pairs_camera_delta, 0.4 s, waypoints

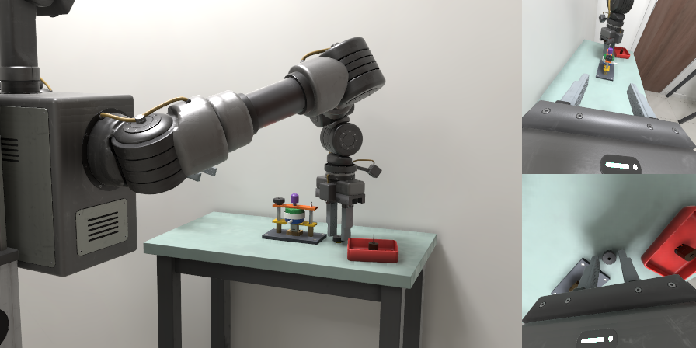R 171 129 1429, 0 99 16, 56 14 -82, 35. L -135 -2 1534, 89 32 -32, -38 15 -91, 70. Base. Camera 379, 1 -99 -16

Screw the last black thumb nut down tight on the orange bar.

R: position x=+0 y=+6 z=+1 | L: position x=+0 y=+0 z=+0 | base forward=+0 left=+0 turn_left=+0.0
